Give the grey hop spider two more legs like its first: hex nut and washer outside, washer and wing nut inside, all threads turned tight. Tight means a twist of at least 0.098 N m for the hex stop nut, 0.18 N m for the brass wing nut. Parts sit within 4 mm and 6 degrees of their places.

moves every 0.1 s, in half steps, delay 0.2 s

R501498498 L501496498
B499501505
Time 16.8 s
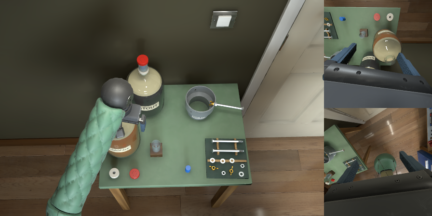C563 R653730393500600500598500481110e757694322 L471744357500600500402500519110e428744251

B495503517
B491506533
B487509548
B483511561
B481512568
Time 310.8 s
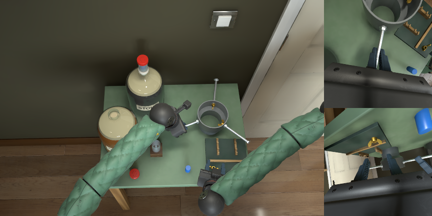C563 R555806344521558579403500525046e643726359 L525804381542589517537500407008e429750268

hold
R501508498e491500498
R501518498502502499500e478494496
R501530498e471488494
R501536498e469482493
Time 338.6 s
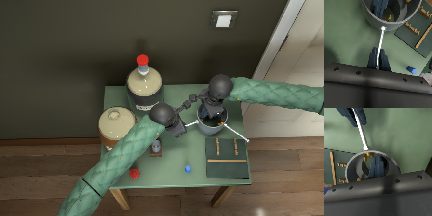C563 R544804394481598493463499593000e676736360 L525803381542589517538500407008e429749268

R509500489548500513500
R506496486546500516500
R500496485537500512500
R490498488521500506500
R482498489509500502486
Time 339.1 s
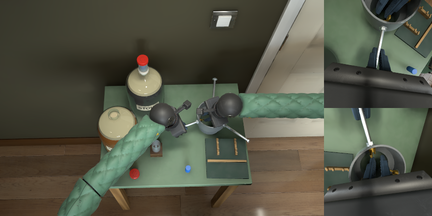C563 R546804392471592525466465587014e686732359 L525803381542589518538501407008e429749268

hold
R497496497
hold
hold
hold
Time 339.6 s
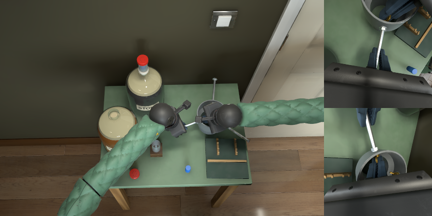C563 R544804390469589534467456584003e685732359 L524804381542589517538500407008e429749268

R503498497484500496500e482502503 Le508506512
R503502495471500492500
R503504495465500487500
R503506495465500487500
R503506495465500487500
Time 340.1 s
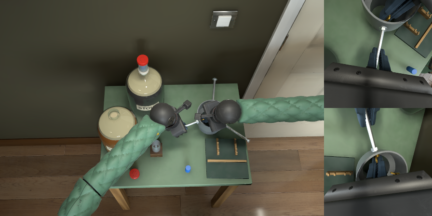C563 R544804390472592525466466587003e683732360 L525803381541589517538500408008e429749268

R503506495463500488500
R503506495463500486500
R503506495465500487500
R502506493465500487500
R504506493464502485500
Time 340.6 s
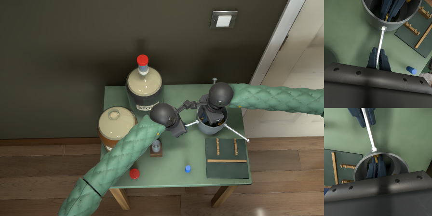C563 R544804389483598495463499593003e675734360 L525803381541589517538500408008e429749268

R504506493464502485500
R504504493465500487500 L501498498
R504504493465500487500
R504504493464500485500
R502504493464500485500
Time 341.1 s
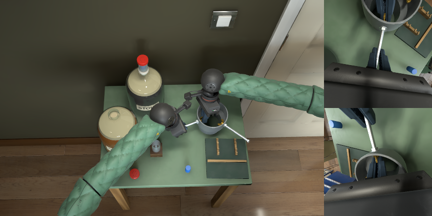C563 R545804388495594465465531588003e665739361 L525803381542589517538500407008e429749268

R505502494467500487500
R503504495479500492500
hold
hold
R503496497500500500500
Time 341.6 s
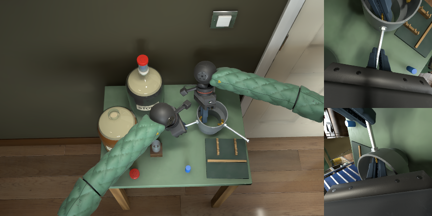C563 R545804387504581441469557576003e654744360 L524803381542589517538500407008e429749268

hold
hold
L501496498500500500500
hold
R501496498498500501510
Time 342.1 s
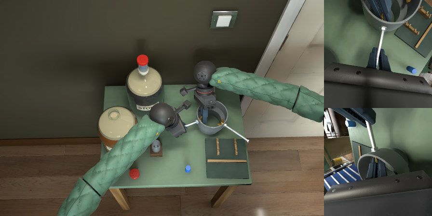C563 R545804387504581442469557576003e655744360 L524803381542589517538500407008e429749268

R501496498498500501507
hold
hold
R506498498 L502498499500500500514
R513496502
R521490506
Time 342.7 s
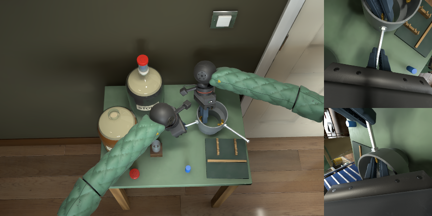C563 R545804387504581441469557576009e655744360 L524803381542589517538500407008e429749268

R516482506
R511472501 L504494499
R508452500502496501500 L503484497
R511434503504488507510 L501472496
R517420508509472518500 L500452492499500502500
